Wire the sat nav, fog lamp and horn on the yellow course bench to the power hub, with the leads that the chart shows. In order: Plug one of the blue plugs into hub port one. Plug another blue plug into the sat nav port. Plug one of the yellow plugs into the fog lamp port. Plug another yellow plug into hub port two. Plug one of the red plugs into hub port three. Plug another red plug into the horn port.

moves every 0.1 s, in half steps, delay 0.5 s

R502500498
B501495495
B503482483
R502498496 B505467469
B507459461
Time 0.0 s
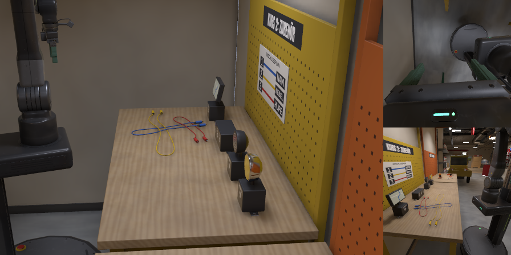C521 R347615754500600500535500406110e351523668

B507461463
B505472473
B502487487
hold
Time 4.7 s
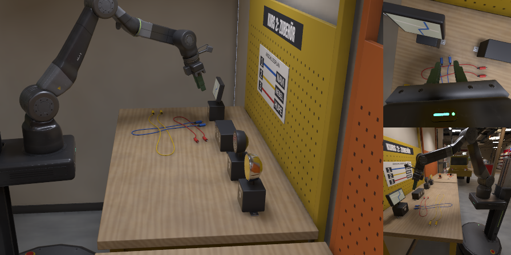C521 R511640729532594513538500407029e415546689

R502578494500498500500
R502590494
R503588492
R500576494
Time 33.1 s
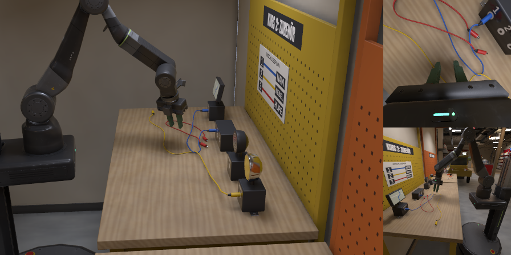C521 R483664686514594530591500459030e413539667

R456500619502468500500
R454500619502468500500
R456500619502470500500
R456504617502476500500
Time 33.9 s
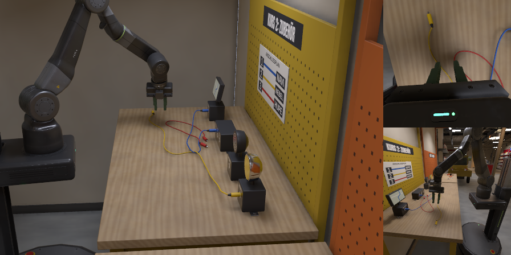C521 R465665737499594533600500505030e407541688

R488518529
R495512510
hold
hold
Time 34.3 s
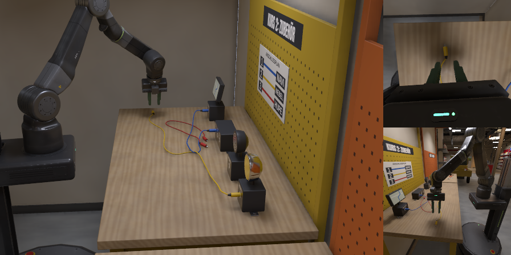C521 R456668761494594533598500517030e405546701

hold
hold
hold
R500498494
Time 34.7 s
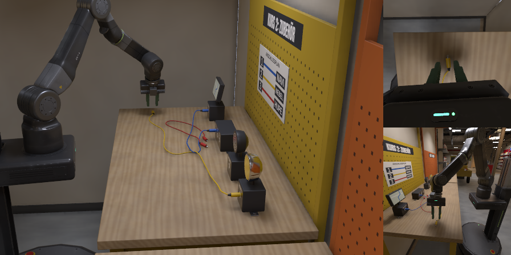C521 R454672767494594534598500518030e405550707

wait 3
R500506500500498500500
R500514500
R500524500500496500500
R500530498500496500500
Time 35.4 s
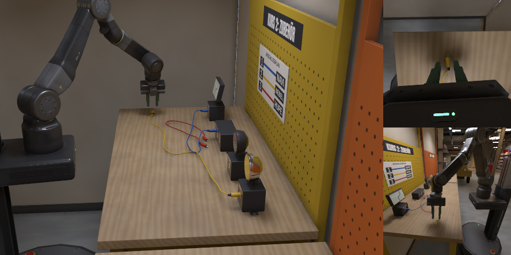C521 R454672766494594534598500518030e405550707

R500532498
R498526498500498500500
R498516498
R498510498
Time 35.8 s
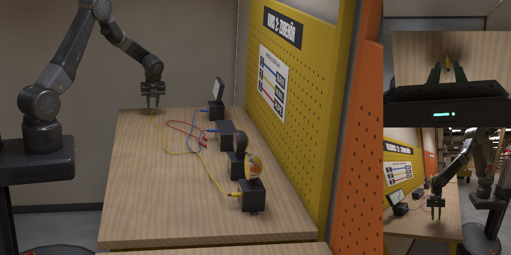C521 R454675767493594533598500519030e406552709

hold
hold
R498498498500500500470
hold
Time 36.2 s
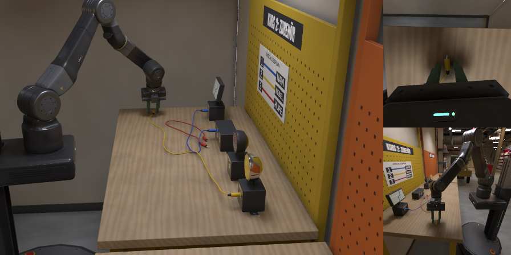C521 R454681767493594533598500521030e408555711

hold
hold
hold
hold
hold
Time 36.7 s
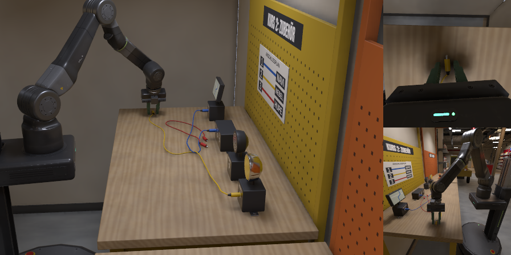C521 R454682767493594533598500521030e409556711

hold
R500478494
R507458484500502500500
R523444457500508500500
R539440428500518500500
R550454411500536500500
R554474403500552500500
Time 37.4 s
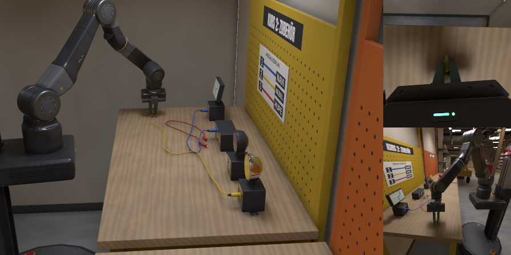C521 R454682767493594533598500521011e409556711

R556486403500558500500
R556492403500560500500
R557498401500562498500
R555500399498562498500
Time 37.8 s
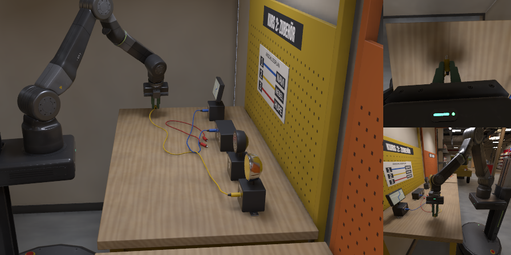C521 R459671758495594534599500514012e408549703

R555500399498560500500
R557500401500560500500
R557500399500562498500
R555502399498562498500
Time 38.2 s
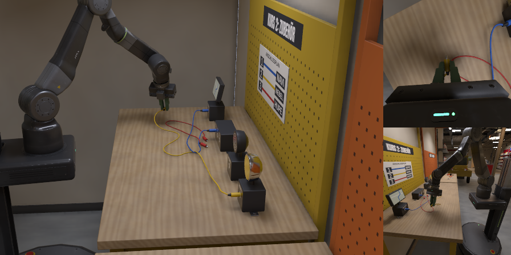C521 R472667737509594533596501472012e409544691

R557502401498562500500
R560504404498560500500
R564508406498554498500
R568512412498546498500
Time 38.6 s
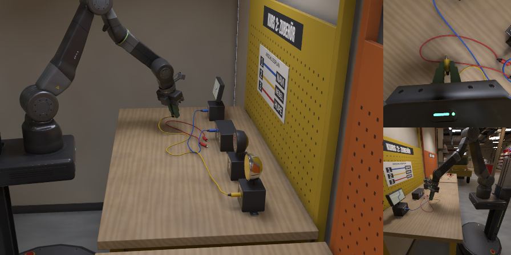C521 R485667715523594525572501431012e412542684

R567514432500530500500
R559518454500512500500
R544516475
R527510492
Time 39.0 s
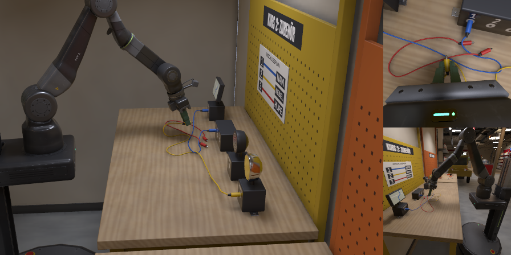C521 R498668693532594512533501406012e418544678

R510502501
hold
R498498500
hold
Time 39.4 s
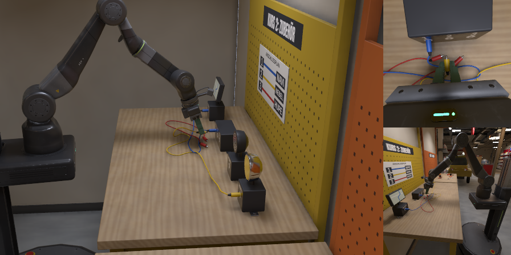C521 R513672678533594504510500401012e428551673

hold
hold
hold
R498498502
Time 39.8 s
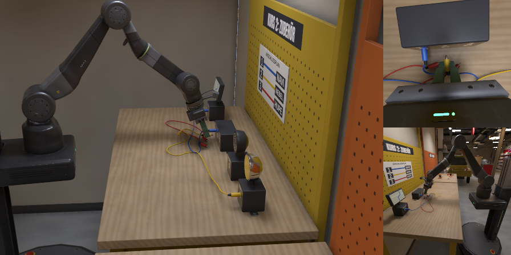C521 R516673677534594504510500401012e431553673

hold
hold
hold
R508500501500502500500
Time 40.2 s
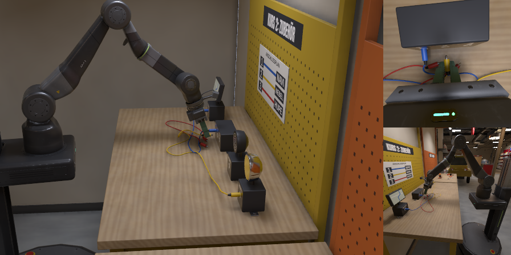C521 R516673677534594504510500401012e431553673

R516500501
R518500501
R514498501
R514498501
R512498501
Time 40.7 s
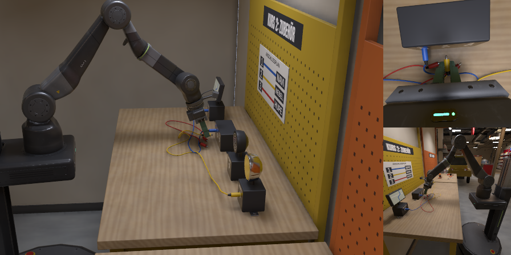C521 R517673677534594504510500401012e431553673

R514498501
R516498503
R520498503
R522498503
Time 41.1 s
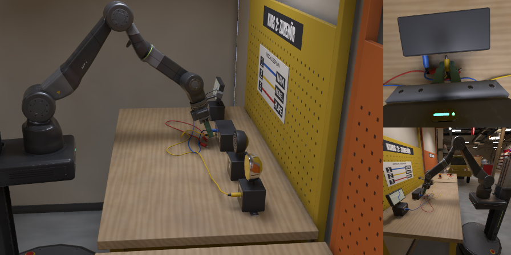C521 R521673678534594503509500400012e433555673

R518498501
hold
hold
R504498502
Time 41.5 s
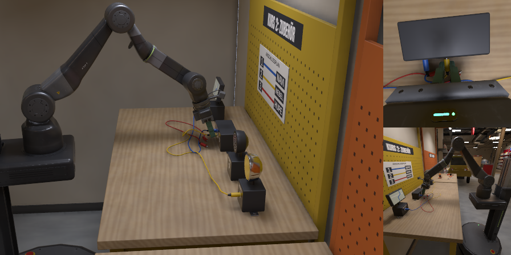C521 R522673678532595503509500400012e434556674

R496500500
R494500500
hold
hold
R496498500500500500518
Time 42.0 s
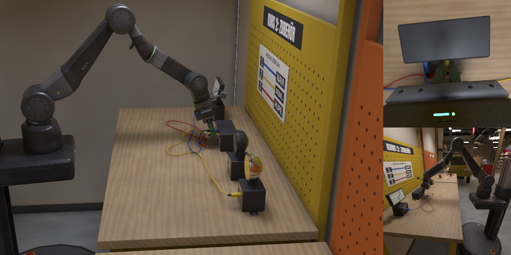C521 R523673678532595503509500400012e435557674

hold
hold
hold
hold
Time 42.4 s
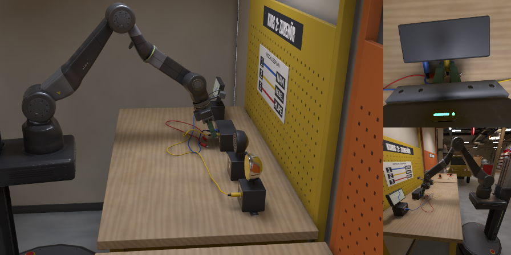C521 R523674678534594503509500400012e435556673

hold
R494490500
R484474499
R476462494500512502500
R474462492500536506500
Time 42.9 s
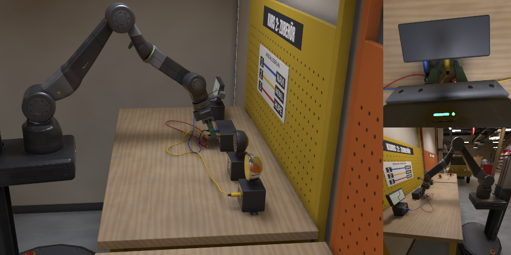C521 R523674678534594503509500400030e434556673

R477466490501556508500
R479474489501566510500
R481480485503570510500
R481488483505570510500
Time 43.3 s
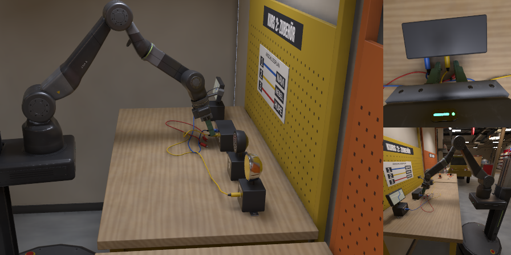C521 R521670678534594503508500400030e432554673

R483500483505562508500
R487512487504548506500
R491522491502532504500
R496524496
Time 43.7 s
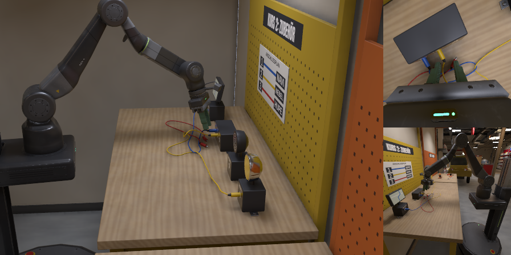C521 R516663675526596491465500406030e428551674

R498516498
R498506498
hold
hold
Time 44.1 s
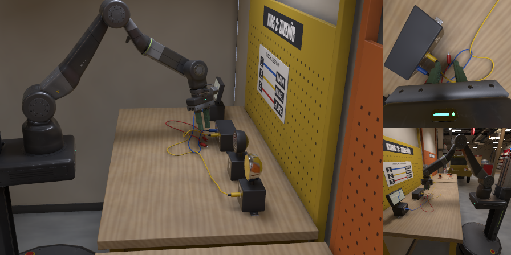C521 R513665672515598485430500429030e430552674

hold
R498508500500500500489
R498520500
R496534500
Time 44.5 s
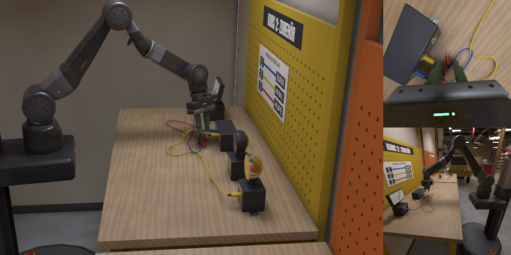C521 R513668672514598484428500431030e432554675

R496544498
R498544498
R498538500
R498524500
R498512500
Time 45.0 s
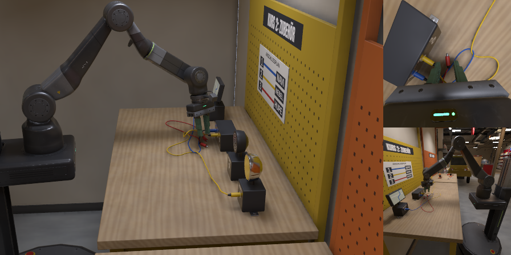C521 R513671672514598484427500431030e433555675

R498504500
hold
R498500500502498500481
hold
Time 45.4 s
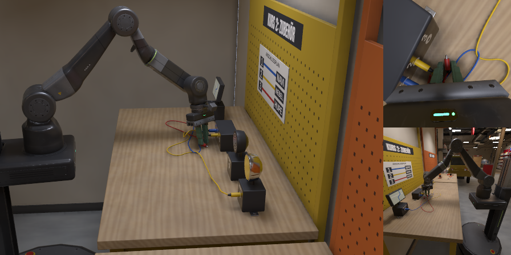C521 R513680672514598484428499431019e437560676

R498500498500500500500
hold
hold
hold
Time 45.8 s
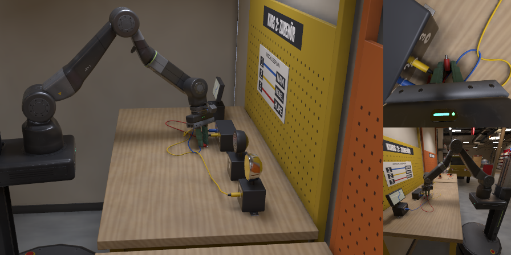C521 R513681672514598485428500431019e438561677

hold
hold
R496490500
R494480498500496500500
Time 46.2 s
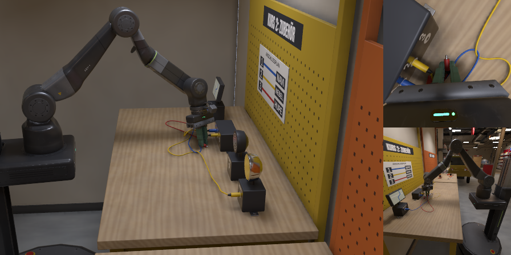C521 R513681672514598485428500431012e438561676

R496472494500476500500
R499470490500454500500
R501472486500438500500
R503480482500430500500
R505486480500430500500
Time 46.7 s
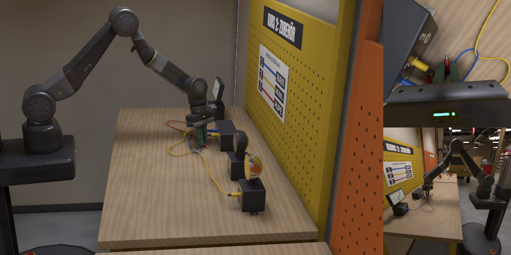C521 R513680672514598485428500430012e437560676

R509490481500432500500
R513492485500446500500
R517494489500462500500
R514498493500480500500
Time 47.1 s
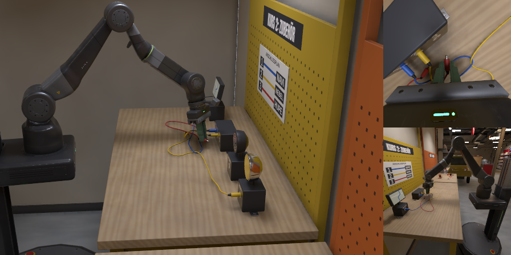C521 R513674669519598491459500409012e434555673

R510502497
R504502500500498500500
hold
hold
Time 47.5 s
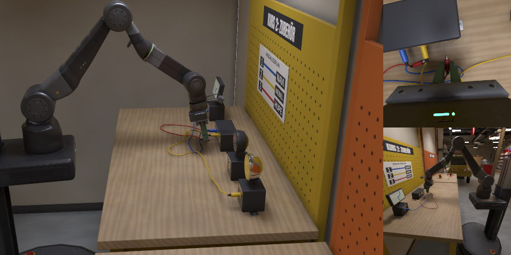C521 R515673666520598501504500400012e433554668

hold
R506496500500500498500
R514496501
R516498503
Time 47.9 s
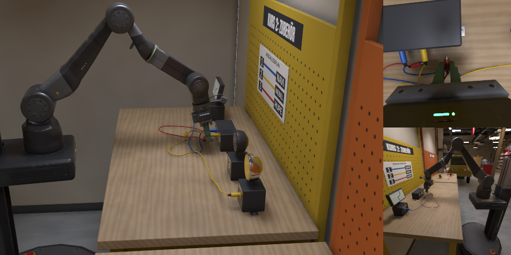C521 R518673665520598502510500400012e435555667

R516500503
R514498501
R512498501
R514498501
R518498501
R520498501
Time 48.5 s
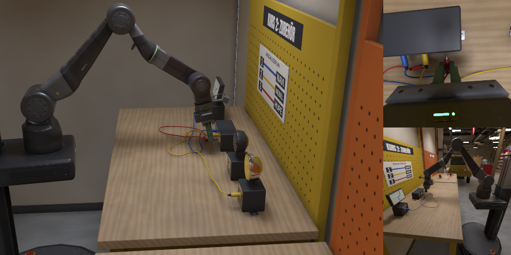C521 R520673665521598502510500400012e436557667

R522498503
R516498501
hold
hold
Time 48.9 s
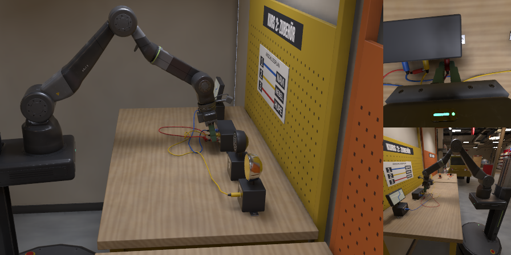C521 R523673665520598502510500400012e438559667

R504498500
R496498500
R494498500
hold
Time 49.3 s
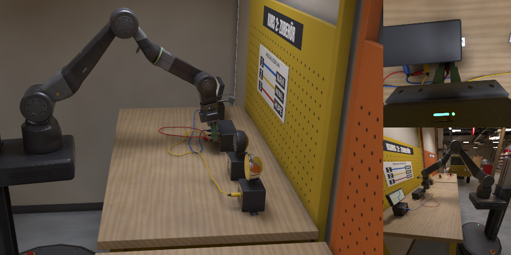C521 R524673666519598502510500400012e439560667

hold
R496498500500500500518
hold
hold
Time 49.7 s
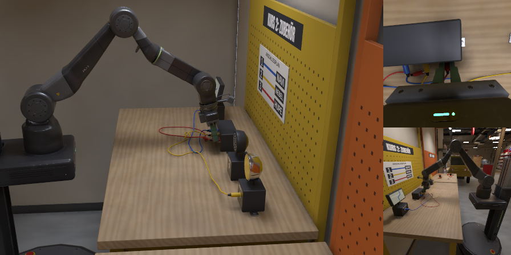C521 R524673666521598502510500400012e439559667

hold
R496498500
hold
R494490502
R484474505
R475460516500512498500
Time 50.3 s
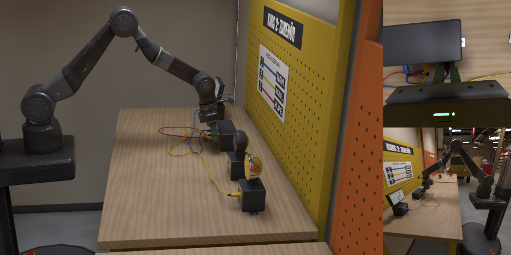C521 R524673666521598502510500400019e438559667

R470454534500532496500
R471460546500550496500
R477474551498564494500
R485486551498570494500
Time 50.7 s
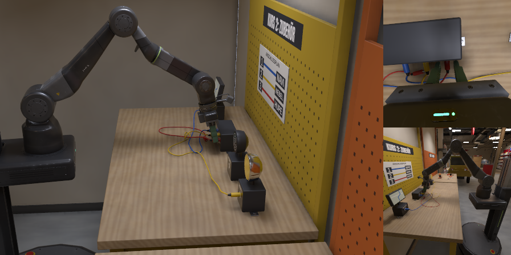C521 R524672666521598502510500400030e438558667

R487492551498572494500
R487496551496572494500
R488500553494572494500
R489504551494570496500
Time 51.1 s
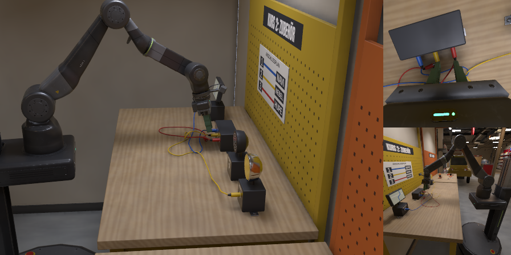C521 R518664672523597497487500401030e430551671

R487506549496568496500
R487510547496560496500
R489516547496544498500
R492520538498526500500
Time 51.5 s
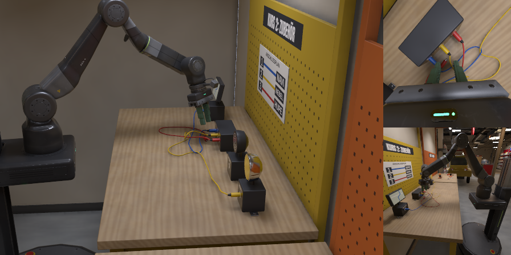C521 R515662684522596482438500422030e428552680

R495522522500512500500
R496516506
R498506500
hold
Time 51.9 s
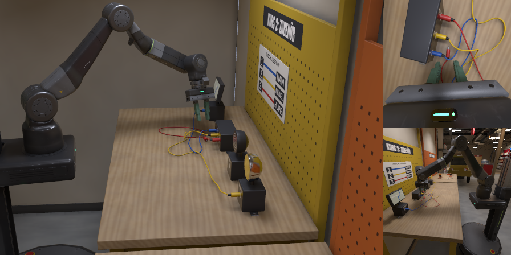C521 R512663695513594469407500462030e430559690

hold
hold
hold
hold
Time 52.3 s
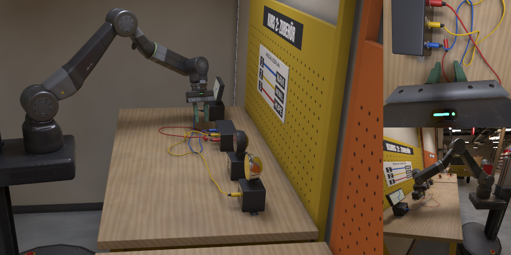C521 R511668701509594467403500474030e432564695

hold
R502504494504504500492
R507512492510510503500
R511520493522520503500
R511528493532530504500
R510532497536534502500
R508534501536534502500
R504532500526524500500
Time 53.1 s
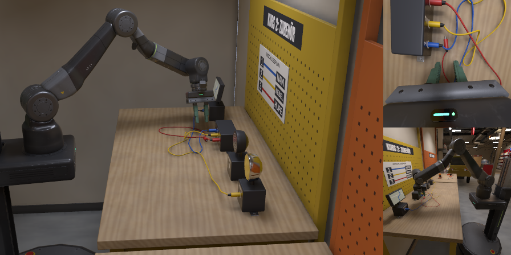C521 R512668701508594468403500475030e433564695

R502532498512512499500
R500524500504504500500
R500514498502500500478
hold
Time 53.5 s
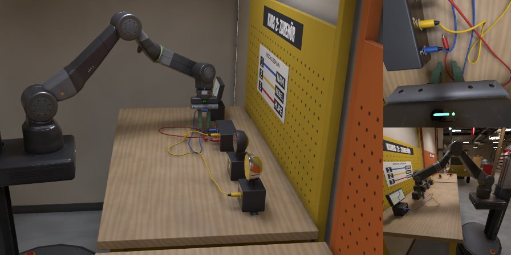C521 R514675700501599487400500495022e438566689

R498500498
hold
hold
hold
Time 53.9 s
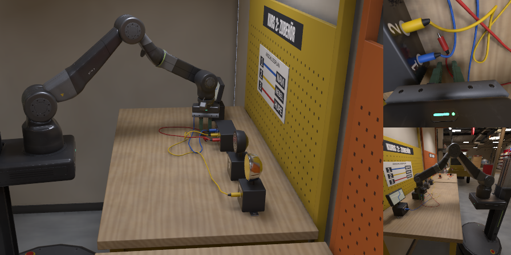C521 R515682700500600499400500507022e441569686

hold
hold
R496496506
R495496516
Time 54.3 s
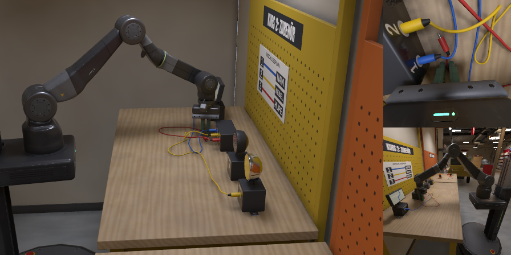C521 R515683700500600500400500507003e441569686

R492496530
R489496539
R487496543
R487498543
R490500537
